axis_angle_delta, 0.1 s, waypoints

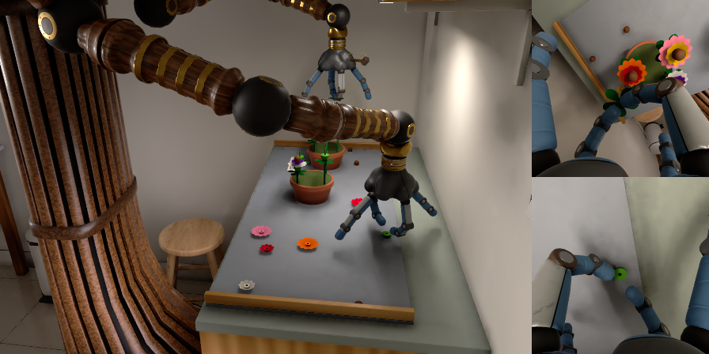R 774 -79 875, -1 0 -100, 51 -86 0, 31, tips 0 -25 162, 146 0 158, 0 26 163, -146 0 157. L 628 485 1078, 0 1 -100, 28 -96 -1, 8, tips 0 14 162, 121 0 174, 0 -13 162, -121 0 174. Base. Camera 631 -1173 1511, -15 90 -41, 99 15 -3

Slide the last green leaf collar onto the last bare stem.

right position: 0.0 0.1 0.0; rotation: -0.10 -0.99 0.06 0.2; gripper: 3.1; thumb: 0.0 0.0 0.0; index: 0.0 0.0 0.0; middle: 0.0 0.0 0.0; ring: 0.0 0.0 0.0
left position: -0.5 -5.4 -0.1; rotation: -0.16 0.16 -0.98 1.8; gripper: 0.0; thumb: 0.0 -0.3 -0.2; index: 0.0 0.0 0.0; middle: 0.0 0.4 -0.3; ring: 0.0 0.0 0.0
base: 0.0 0.0 0.0
